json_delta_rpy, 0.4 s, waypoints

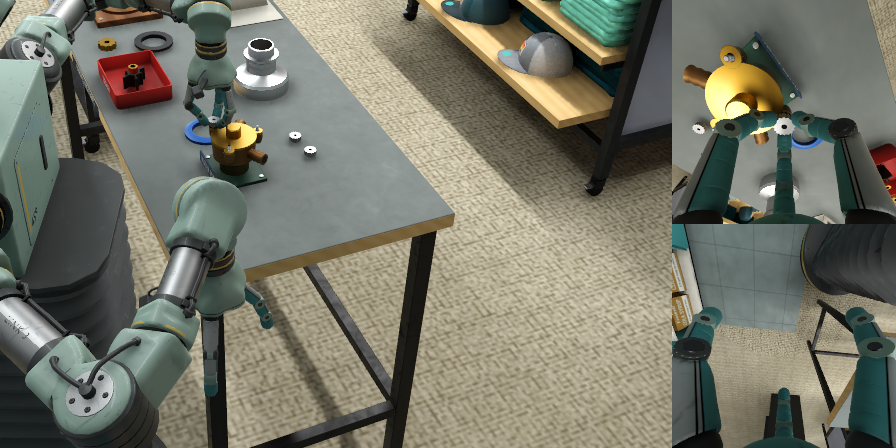R 386 -235 190, 0 0 -100, 0 100 0, 142, tips 0 -82 147, 71 41 147, -71 41 147. L 334 448 107, 0 0 -100, -96 -29 0, 19, tips 0 18 146, 15 -9 146, -15 -8 147. Base. Camera 478 -1132 1162, 6 76 -64, 100 -3 5

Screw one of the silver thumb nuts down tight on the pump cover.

{"right": {"position": {"x": 0.1, "y": -0.3, "z": -0.1}, "rotation": {"roll": 0.1, "pitch": -0.1, "yaw": 0.0}}, "left": {"position": {"x": -0.4, "y": -0.6, "z": 3.6}, "rotation": {"roll": 0.0, "pitch": 0.1, "yaw": 38.0}, "grip": 0.18, "thumb": {"thumb_x": 0.0, "thumb_y": 3.5, "thumb_z": 0.3}, "index": {"index_x": 2.3, "index_y": -1.3, "index_z": 0.2}, "middle": {"middle_x": -2.6, "middle_y": -1.4, "middle_z": 0.4}}, "base": {"forward": -0.1, "left": 0.1, "turn_left": 0.0}}
